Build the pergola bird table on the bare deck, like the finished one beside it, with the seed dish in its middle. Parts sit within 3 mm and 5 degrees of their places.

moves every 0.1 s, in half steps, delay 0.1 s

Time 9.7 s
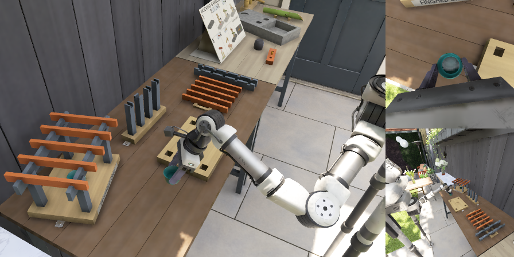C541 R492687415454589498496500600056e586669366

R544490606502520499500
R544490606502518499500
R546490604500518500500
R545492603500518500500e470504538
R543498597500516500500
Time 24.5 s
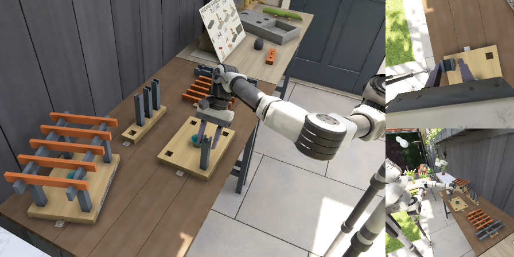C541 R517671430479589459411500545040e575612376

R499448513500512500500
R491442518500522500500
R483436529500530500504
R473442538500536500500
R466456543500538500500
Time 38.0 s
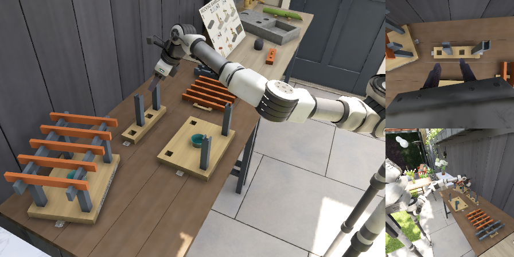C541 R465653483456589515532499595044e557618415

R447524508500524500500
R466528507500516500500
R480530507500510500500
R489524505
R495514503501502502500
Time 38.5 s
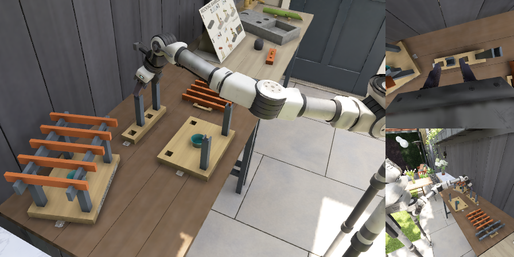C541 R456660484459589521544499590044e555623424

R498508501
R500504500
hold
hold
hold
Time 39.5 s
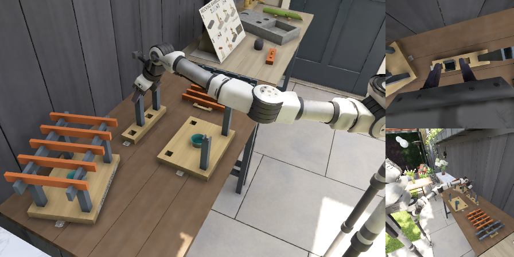C541 R454670486458588522545499589044e554629424

R491550504
R491544504
R493534505
R497520502
hold
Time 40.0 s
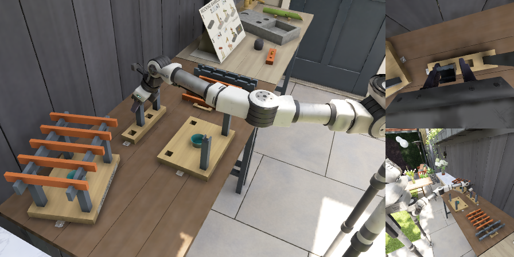C541 R452681487458588522545499589044e554634427

hold
R500500500500500500471
hold
R500500500
hold
hold
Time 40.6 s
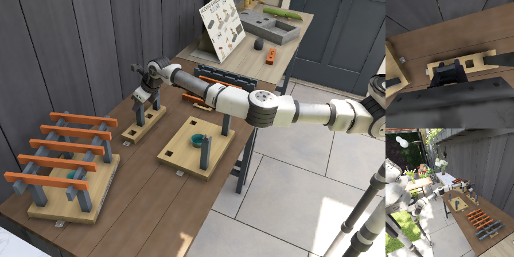C541 R452681486458588522545499589023e554634427

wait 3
R500482500
R502464499500500500490
R505452494
R511452485
R527458462
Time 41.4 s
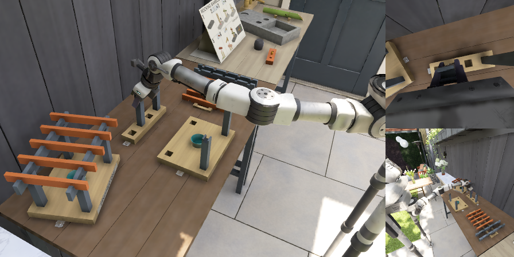C541 R453673486458588522545499589023e554629425

R544466440
R557476421
R563484415e530496379
R566492413
R566496413
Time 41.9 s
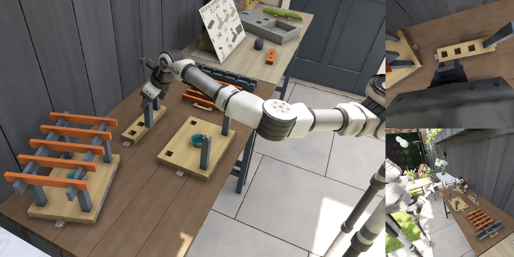C541 R466666468458588522545500589023e561626395

R564500417
R558506423
R547514438
R536520453
R522528472
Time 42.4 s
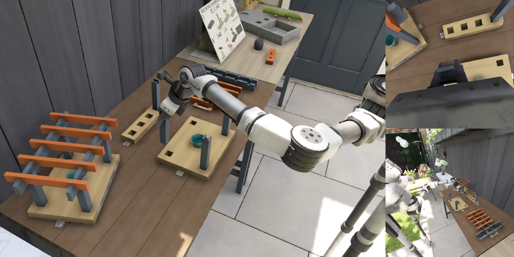C541 R480667449458588522545499589023e572627375

R511530488
R503524498
R502516499
R499508498
R499504498
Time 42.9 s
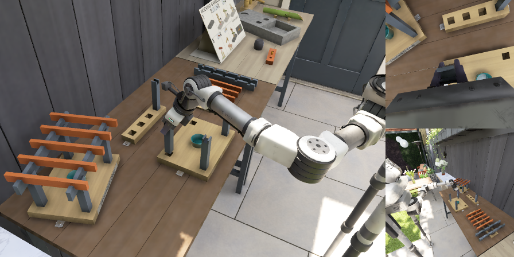C541 R483673446458588521545499589023e573630373

R500502500
hold
hold
R500500500
R500504500
R499508498
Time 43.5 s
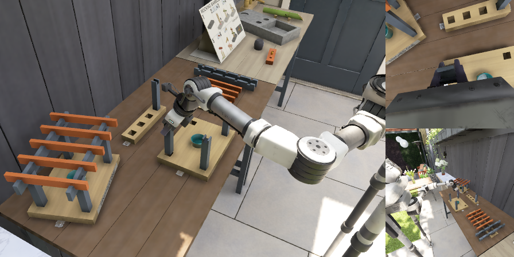C541 R482674446458588521545499589023e573630373

R500510497
R502510499
R500510500
R500512500
R500512500
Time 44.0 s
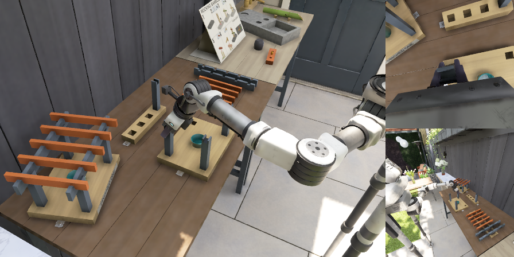C541 R482677446458588522545499589023e573631372

R500512500
R500512500
R500512500
R500512500
R500510500
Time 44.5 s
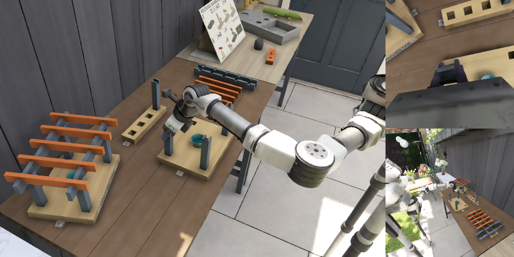C541 R482680446458588521545499589023e573633372

hold
hold
hold
R500500500500500500517
hold
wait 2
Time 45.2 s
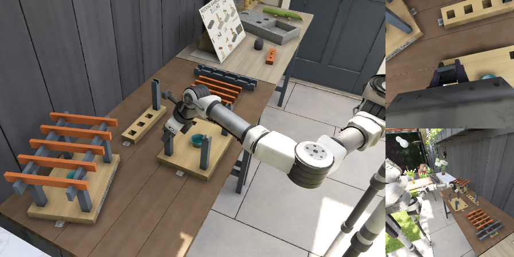C541 R482681446458588521545499589040e573633372

hold
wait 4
R508482497
R513464494
R516450491
R518446490
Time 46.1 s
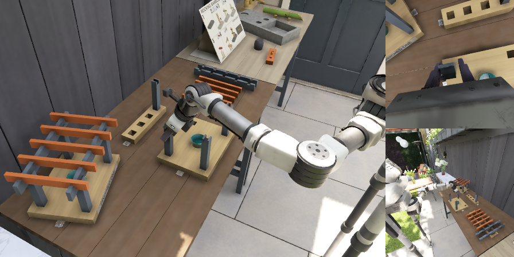C541 R484676445458588521545499590040e575630371

R514450492
R508454497
R503444508
R500432522500500500504
R496432544
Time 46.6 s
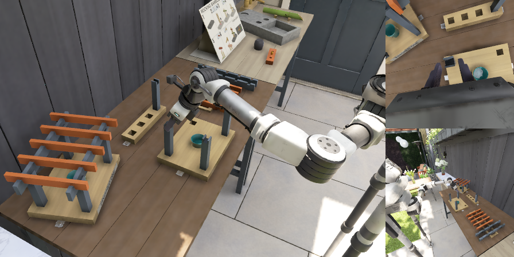C541 R487661445458588522545499589040e576622371

R490442566
R482460586
R477480596
R473494602
R473502602500498500500
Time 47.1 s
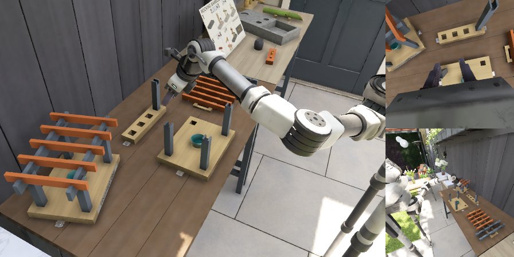C541 R483650465459588522545499589044e566616389

R473504602
R473504602
R473506602
R474508599
R475512593
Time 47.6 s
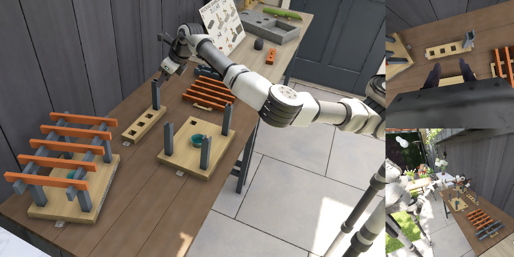C541 R476652492459589521544499590044e557616415

R476516585
R479522568
R484524550
R486528529
R491528516
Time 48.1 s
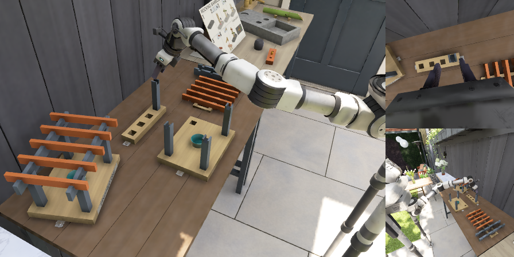C541 R470657510459589521544499590044e556620433

R495524506
R497516502
R498508501
hold
R500500500
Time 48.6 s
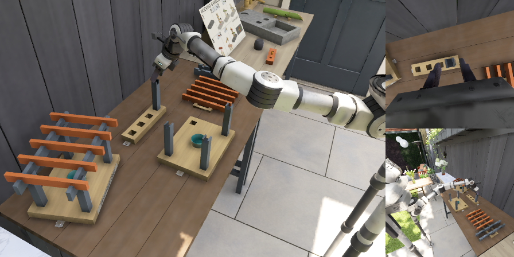C541 R469661512459588521544499590044e555622434

hold
hold
R496518501
R492536503
R491550504
R491554504
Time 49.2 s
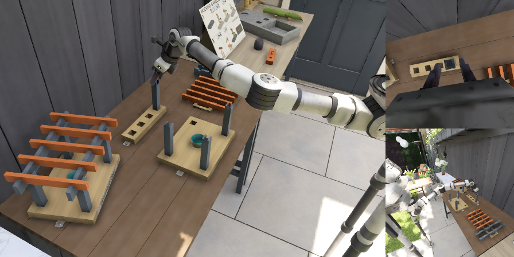C541 R468668512459588521544499590044e555625435

R491554504
R491550504
R491542504
R493534505
R497520502
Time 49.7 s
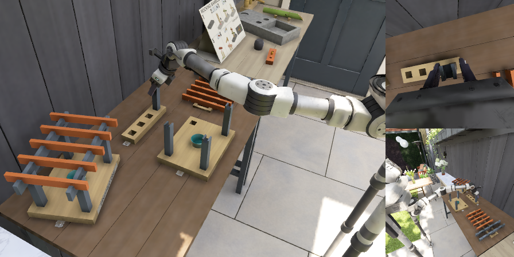C541 R466680513459588521544499590044e554631437

hold
hold
R500498500500500500471
hold
hold
hold
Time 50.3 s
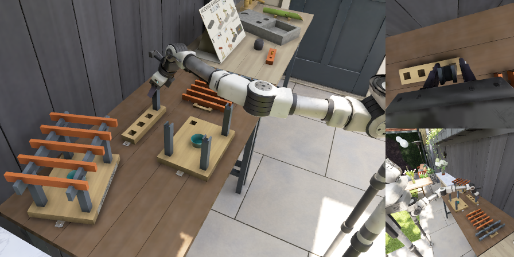C541 R465680513459588521544499590036e554632438

hold
hold
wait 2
R500482500
R500462500
R505452497500490500500
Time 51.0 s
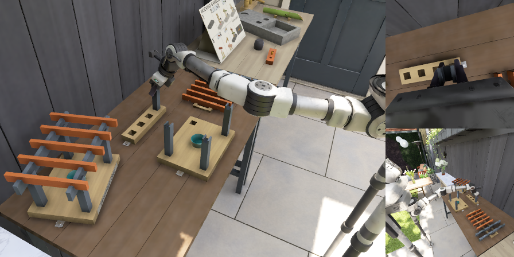C541 R465678513459588521544499590023e555630438

R513454491500480500500
R522466482500470500500
R528474478500464500500
R534484476500462500500
R534488476499460498500
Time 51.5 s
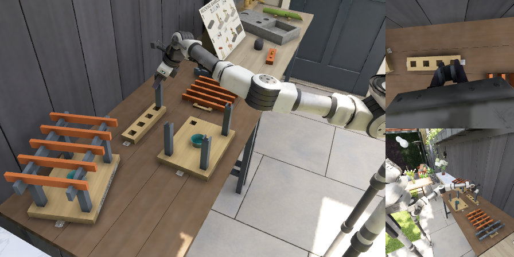C541 R470669509455588511522499598023e555623433

R534490476499460498500
R534492476500460500500
R536494475500462500500
R536494475500462500500
R536496475499460498500
